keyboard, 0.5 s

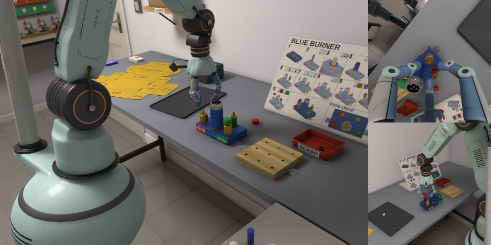R 26 425 970, 0 100 -1, 57 1 82, 40, tips 0 -28 147, 24 14 147, -25 14 147. Base. Camera 1404, -4 46 88, 100 9 0

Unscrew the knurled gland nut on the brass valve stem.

> a2 f56 s1
